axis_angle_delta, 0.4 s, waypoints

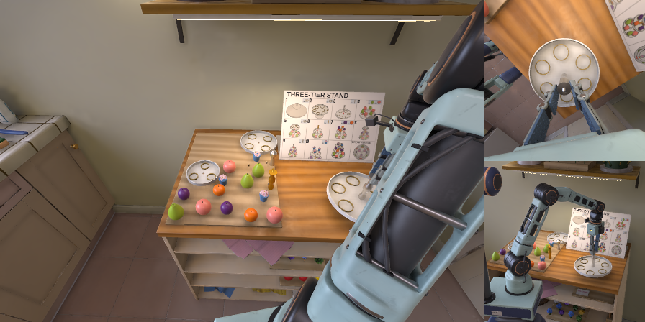R 375 -365 159, 0 0 -100, 84 -54 0, 29. Base. Camera 2 122 620, 73 -11 -67, -15 -99 0

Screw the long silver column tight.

position: 0.1 0.0 -0.7; rotation: 0.00 0.00 -1.00 14.2; gripper: 0.0
